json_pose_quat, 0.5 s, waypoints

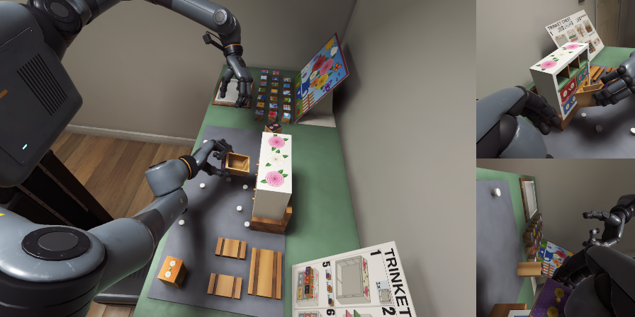R 500 92 154, 78 17 -61, 0 96 28, 49, tips 17 13 124, 26 78 125, 6 78 124, -14 43 56. L 503 301 240, -27 -31 -91, -76 65 0, 59, tips 17 -9 124, 27 -84 125, 6 -84 124, -13 -40 66. Base. Camera 547 -357 719, -1 64 -77, 100 4 2
{"right": {"position": [0.500, 0.092, 0.154], "rotation": [0.425, 0.062, 0.894, 0.127], "gripper": 0.049, "thumb": [0.017, 0.013, 0.124], "index": [0.026, 0.078, 0.125], "middle": [0.006, 0.078, 0.124], "ring": [-0.014, 0.043, 0.056]}, "left": {"position": [0.503, 0.301, 0.240], "rotation": [0.194, 0.407, -0.888, 0.087], "gripper": 0.059, "thumb": [0.017, -0.009, 0.124], "index": [0.027, -0.084, 0.125], "middle": [0.006, -0.084, 0.124], "ring": [-0.013, -0.040, 0.066]}, "base": [0.000, 0.000, 0.000]}

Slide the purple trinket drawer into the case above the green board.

{"right": {"position": [0.513, 0.120, 0.196], "rotation": [0.593, 0.040, 0.804, -0.010], "gripper": 0.034, "thumb": [0.019, 0.035, 0.120], "index": [0.025, 0.067, 0.123], "middle": [0.006, 0.068, 0.122], "ring": [-0.013, 0.043, 0.056]}, "left": {"position": [0.503, 0.302, 0.240], "rotation": [0.194, 0.406, -0.889, 0.088], "middle": [0.006, -0.085, 0.124]}}
